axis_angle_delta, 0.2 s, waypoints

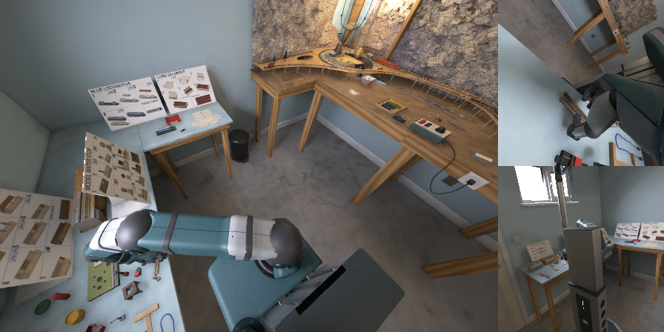R 341 403 9, -23 7 -97, -30 -95 0, 20, tips 17 23 107, 17 72 108, 6 43 74. Base. Camera 4 133 858, 53 -34 -78, -54 -84 0

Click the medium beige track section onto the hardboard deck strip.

position: 0.0 -0.1 -1.1; rotation: 0.29 -0.87 0.41 0.3; gripper: 2.0; thumb: 0.0 -0.1 0.0; index: 0.0 0.1 0.0; middle: 0.0 0.0 0.0
base: 0.0 0.0 0.0
